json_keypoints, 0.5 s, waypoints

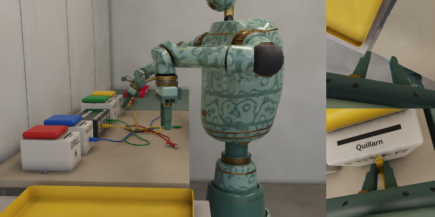R 409 -714 55, 49 -13 -86, -28 -96 -1, 15. L 394 378 184, 1 0 -100, -1 -100 0, 42. Base. Camera 633 1485 443, -20 -96 -18, -98 20 0
{"right": {"points": [350.3, -698.2, 158.5, 413.6, -697.3, 55.1, 404.0, -730.6, 54.7]}, "left": {"points": [393.3, 377.9, 304.0, 393.9, 346.9, 184.0, 394.3, 408.7, 183.9]}, "base": [0.0, 0.0, 0.000]}

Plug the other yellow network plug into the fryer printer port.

{"right": {"points": [349.9, -698.8, 158.4, 416.8, -684.8, 55.2, 400.7, -743.1, 54.6]}, "left": {"points": [393.5, 378.2, 303.3, 393.4, 347.3, 183.3, 393.4, 409.2, 183.3]}, "base": [-0.3, 0.1, -0.001]}
